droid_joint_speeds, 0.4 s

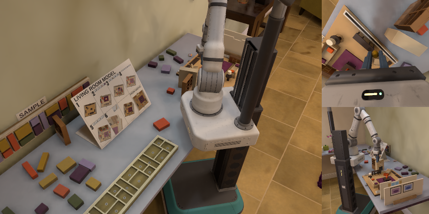R joints 106 24 127 1 30 -22, -50 -394 145, 1 1 -100, 100 10 1, 18. Torso joints 572. Base. Camera 475 976 1102, -14 -72 -68, -98 17 1

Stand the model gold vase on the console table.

[0.06, 0.43, -0.15, 0.00, -0.26, 0.12, 0.86, 0.000, 0.000, 0.000, 0.000]
